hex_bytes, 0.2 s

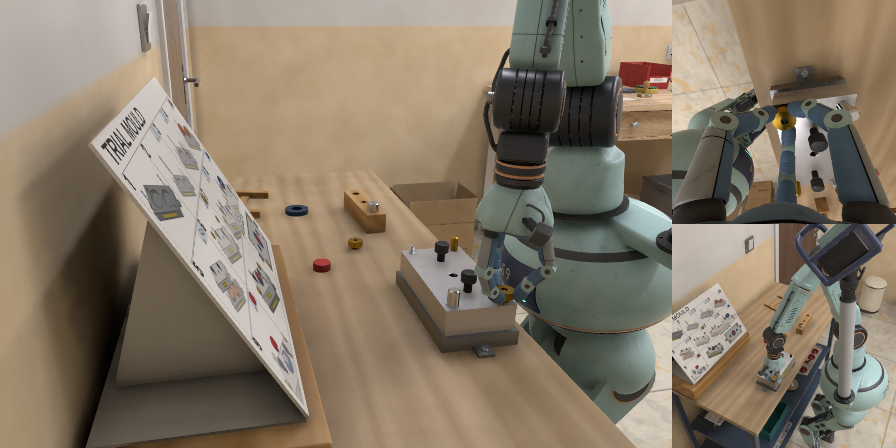R 228 351 671, 0 100 0, -88 0 47, 19, tips 0 -18 145, 18 3 146, -10 13 145. Base. Camera 428, 0 36 93, 100 0 0

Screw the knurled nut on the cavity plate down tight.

800800800802800AC7F9B8007F780F7EE8238007EC7EA806800800800
